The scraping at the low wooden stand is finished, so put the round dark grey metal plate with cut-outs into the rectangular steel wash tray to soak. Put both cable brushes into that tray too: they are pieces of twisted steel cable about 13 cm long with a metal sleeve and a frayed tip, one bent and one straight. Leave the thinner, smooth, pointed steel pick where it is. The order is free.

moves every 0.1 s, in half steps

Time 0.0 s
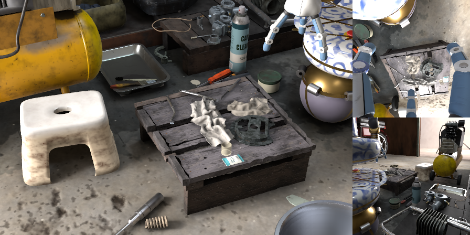C536 R576658551499600500467500406142t500418647i571541647m429541647e592519574

hold
R497502497502496501500t500505500i496498500m504498500
R491504492507490502500
R485508484512482505500t500504500i496498500m504498500
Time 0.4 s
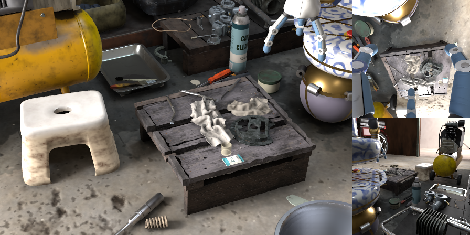C536 R575659550498600503471503404138t500423647i567539647m433539647e592520572

R479514479517476508500t500503500i497498500m503498500
R476516476519472507500t500503501i495497501m505497501
R476516476521470506500t500514503i481489504m519489504
R476516474521470508500t500501500i499499500m501499500
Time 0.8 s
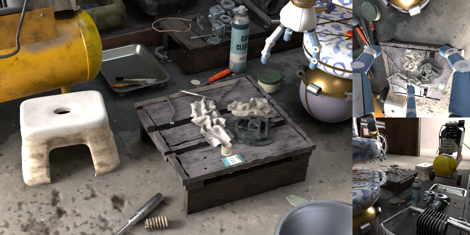C536 R570662545492598516491516402115t500432649i556532649m444532649e595526562

R476516474519470509500t500508501i488493501m512493501
R474516476519470509500t500494498i509505497m491505497
R476516476521470508500
R476516476521470508500
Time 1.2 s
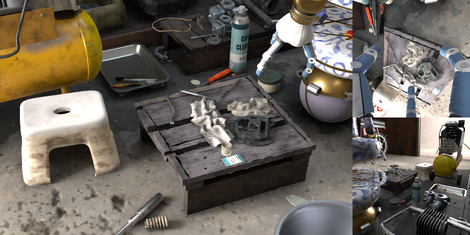C536 R565665541482595527510529405124t500428647i560535648m440535648e598534553

R476516474519470509500
R476516474519468509500
R476516476519468509500
R476518476519470509500
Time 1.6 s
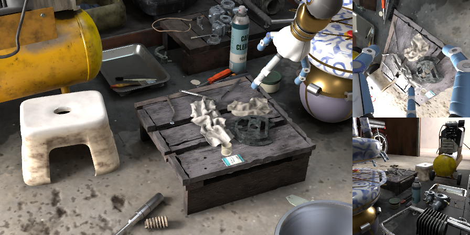C536 R559669535468588536530545416131t500426647i564537647m436537647e601543546

R476518476519470509500
R476516476519470509500
R476516476519470509500
R476516476521470508500
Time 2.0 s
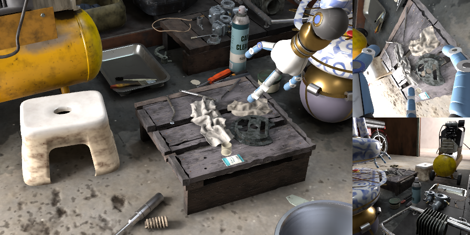C536 R553672529455580540544559433131t500426647i564537647m436537647e605552540

R476518476521468506500
R477518478519468507500
R477516478519470509500
R477516478517472509500
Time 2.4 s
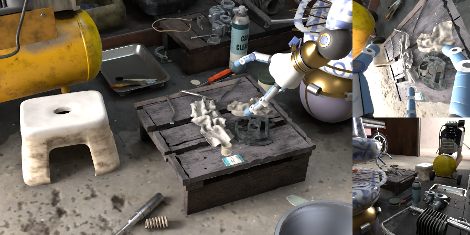C536 R548676524442571540554571454131t500426647i564537647m436537647e608562536

R479514479517472508500
R483512484514478506500
R488508489509484503500
R494504493505490503500
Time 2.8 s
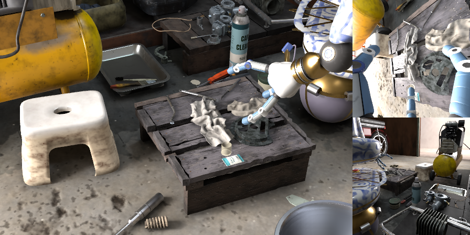C536 R544678521434565538557576468131t500426647i564537647m436537647e610569533

R498502499
hold
hold
R500502500
R501518498
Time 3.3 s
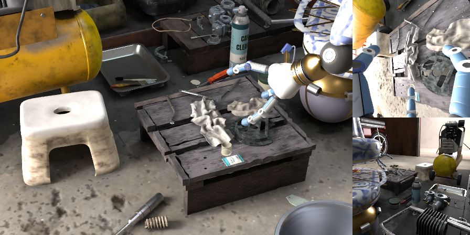C536 R544678521433564537556577469131t500426647i564537647m436537647e611570533

R500534494
R500544492
R502546491
R501542496
